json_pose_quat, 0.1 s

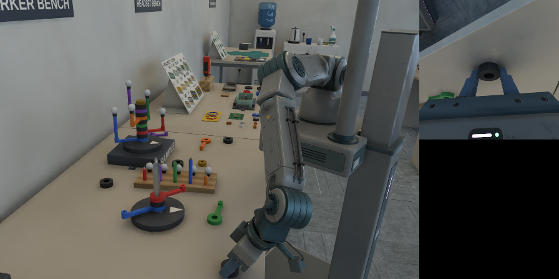R -27 636 17, 50 6 -87, -13 99 -1, 40. Base. Camera -360 1142 563, 58 -72 -37, -77 -63 3
{"arm": {"position": [-0.027, 0.636, 0.017], "rotation": [0.258, -0.065, 0.964, 0.012], "gripper": 0.040}, "base": [0.000, 0.000, 0.000]}

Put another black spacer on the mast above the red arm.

{"arm": {"position": [-0.025, 0.636, 0.025], "gripper": 0.030}}
